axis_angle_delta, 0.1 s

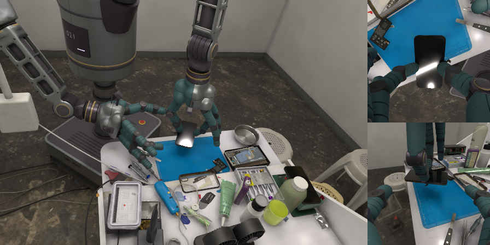R 296 549 94, -48 86 -17, 88 48 -1, 170, tips 0 -101 232, 37 164 207, 0 97 235, -37 164 207. L 232 650 98, 2 5 -100, 30 -95 -4, 41, tips 0 34 232, 37 -124 232, 0 -35 234, -37 -124 232. Camera 922 880 789, -69 -25 -67, -47 87 16

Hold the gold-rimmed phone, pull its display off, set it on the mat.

right position: -0.5 1.3 -0.3; rotation: -0.28 -0.62 0.74 0.7; gripper: 17.0; thumb: 0.0 0.0 0.0; index: 0.0 0.0 0.0; middle: 0.0 0.0 0.0; ring: 0.0 0.0 0.0
left position: 0.5 -0.7 1.3; rotation: -0.01 0.01 1.00 8.0; gripper: 2.5; thumb: 0.0 -0.7 -0.2; index: 0.0 0.0 0.0; middle: 0.0 1.0 -0.3; ring: 0.0 0.0 0.0
